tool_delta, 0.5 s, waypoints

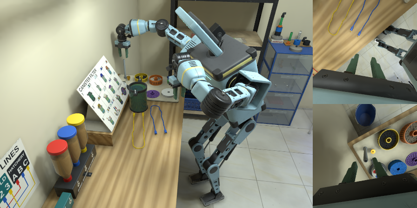R -258 775 1768, 1 100 0, 93 -1 -37, 46. L 121 699 1072, 0 100 0, 88 0 47, 36. Base. Camera 977, 0 57 82, 100 0 0

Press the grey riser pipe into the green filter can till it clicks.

R501496502501500500500 L500500500 B500500500
